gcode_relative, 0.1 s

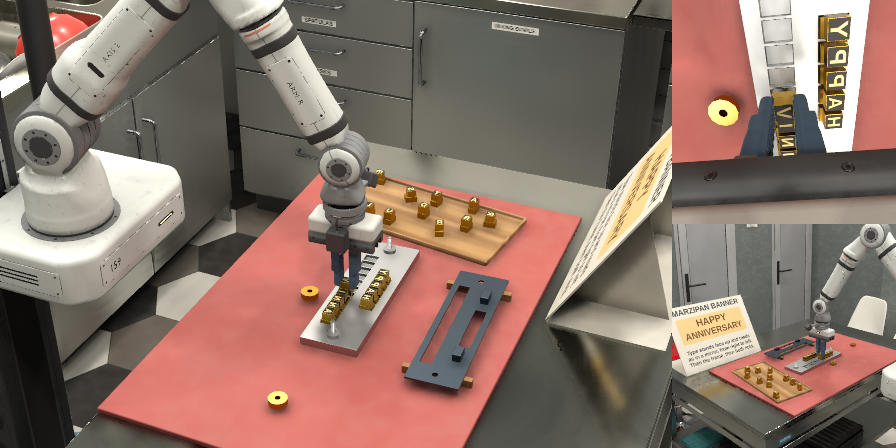R 526 95 931, 1 0 -100, 100 4 1, 15. Base. Camera 1153 -1273 1982, -36 77 -53, 91 41 -2

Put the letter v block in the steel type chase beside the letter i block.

G91 G1 X0.1 Y0.0 Z-3.0 A0.0 B0.0 C0.0 S9.7
